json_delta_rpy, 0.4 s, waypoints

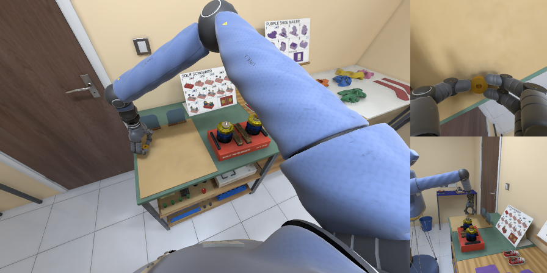R 706 213 804, 1 0 -100, -90 44 -1, 23, tips 0 -26 158, 15 21 160, -15 20 160. Head -12 47. Camera 136 -17 1453, 66 -14 -73, -21 -98 0

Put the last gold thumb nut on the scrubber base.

{"arm": {"position": {"x": -14.5, "y": -135.2, "z": 78.7}, "rotation": {"roll": -0.1, "pitch": 0.3, "yaw": 22.7}, "grip": 0.06, "thumb": {"thumb_x": 0.0, "thumb_y": 5.2, "thumb_z": -2.1}, "index": {"index_x": 0.0, "index_y": -5.4, "index_z": -2.1}, "middle": {"middle_x": 0.0, "middle_y": -5.5, "middle_z": -2.1}}}
